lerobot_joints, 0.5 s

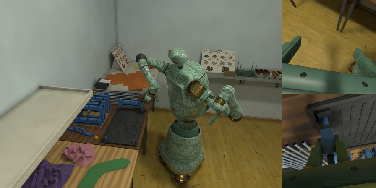R joints 133 1 -122 122 -126 91 -60, 446 -57 82, 45 -27 -85, 51 86 -1, 24. L joints 142 135 -70 130 151 -130 31, 244 525 257, 63 0 -78, -19 -97 -15, 110. Torso joints 204. Base. Camera 1055 1424 1004, -34 -82 -46, -93 37 2
{"right_j1.pos": 133.2, "right_j2.pos": 1.3, "right_j3.pos": -121.7, "right_j4.pos": 121.7, "right_j5.pos": -125.6, "right_j6.pos": 91.4, "right_j7.pos": -59.6, "right_grip.pos": 22, "left_j1.pos": 141.9, "left_j2.pos": 134.9, "left_j3.pos": -69.8, "left_j4.pos": 130.0, "left_j5.pos": 151.0, "left_j6.pos": -130.5, "left_j7.pos": 30.6, "left_grip.pos": 100, "t1.pos": 203.8, "forward.pos": 0.0, "left.pos": 0.0, "turn_left.pos": 0.0}

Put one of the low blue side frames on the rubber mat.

{"right_j1.pos": 132.0, "right_j2.pos": 0.5, "right_j3.pos": -122.6, "right_j4.pos": 121.7, "right_j5.pos": -126.9, "right_j6.pos": 91.2, "right_j7.pos": -58.0, "right_grip.pos": 0, "left_j1.pos": 141.9, "left_j2.pos": 134.9, "left_j3.pos": -69.8, "left_j4.pos": 130.0, "left_j5.pos": 150.9, "left_j6.pos": -130.5, "left_j7.pos": 30.6, "left_grip.pos": 100, "t1.pos": 203.9, "forward.pos": 0.0, "left.pos": 0.0, "turn_left.pos": 0.0}
